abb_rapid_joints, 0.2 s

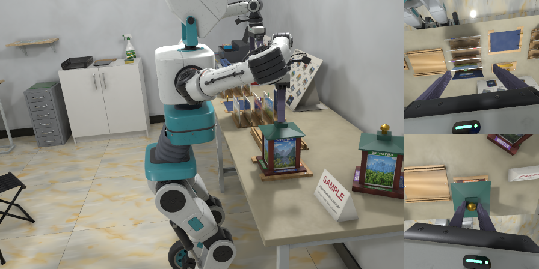R joints 120 53 -102 123 -68 91 82, 353 -207 198, 0 0 -100, -24 -97 0, 35. L joints -29 124 46 96 121 -98 29, 420 360 292, 0 0 -100, 0 100 0, 128. Torso joints 326. Base. Camera -44 -1366 634, 9 92 -37, 99 -13 -7
T_ROB_R: MoveAbsJ [120.4,53.3,-101.7,123.1,-67.8,91.4,82.3], vmax, fine, tool0;
T_ROB_R: g_MoveTo 34.5;
T_ROB_L: MoveAbsJ [-29.2,124.3,46.1,95.5,120.7,-97.6,29.2], vmax, fine, tool0;
T_ROB_L: g_MoveTo 128.0;
Set_torso [326.2];
Set_base [0.0,0.0,0.0];

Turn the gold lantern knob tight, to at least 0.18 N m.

T_ROB_R: MoveAbsJ [117.8,53.6,-99.2,123.4,-69.1,92.5,55.5], vmax, fine, tool0;
T_ROB_L: MoveAbsJ [-29.3,124.1,46.0,95.8,120.6,-97.4,29.3], vmax, fine, tool0;
Set_torso [328.3];
Set_base [-0.1,0.0,0.0];
